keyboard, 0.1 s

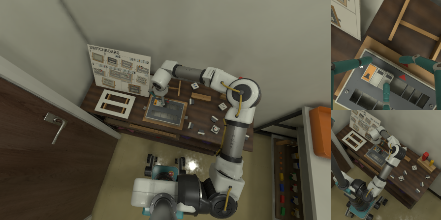R -36 863 423, -4 99 17, 97 8 -23, 66, tips 0 -38 199, 33 19 200, -36 22 201. Base. Camera 953, 0 93 36, 100 0 0

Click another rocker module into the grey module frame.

> r1 s1 middle 3 -3 -1
